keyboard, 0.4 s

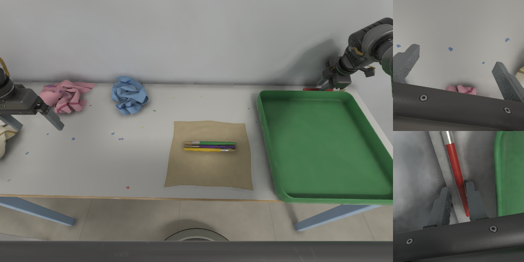R 521 539 607, 1 95 32, -2 32 -95, 23. L -450 433 323, 0 100 0, -100 0 0, 110. Base. Head 0 55. Camera 570, 0 82 57, 100 0 0

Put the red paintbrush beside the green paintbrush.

R> f7 w1
